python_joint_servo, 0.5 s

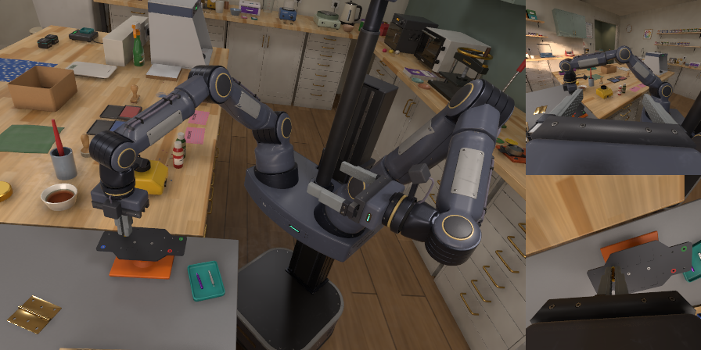R joints -14 56 -4 49 -16 79 159, 630 -123 85, 0 0 -100, -58 81 0, 5. L joints 61 4 34 101 58 104 64, 358 215 341, 7 -100 -7, -100 -6 -3, 110. Torso joints 497. Camera 848 453 702, -62 -52 -59, -71 69 14
right.servo_j([-0.238, 0.981, -0.071, 0.861, -0.287, 1.375, 2.782])
right.gripper.move(0.005)
left.servo_j([1.058, 0.074, 0.585, 1.767, 1.009, 1.806, 1.110])
left.gripper.move(0.110)
torso.move(0.497)

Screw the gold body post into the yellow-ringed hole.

right.servo_j([-0.257, 0.982, -0.119, 0.864, -0.248, 1.369, 3.002])
right.gripper.move(0.015)
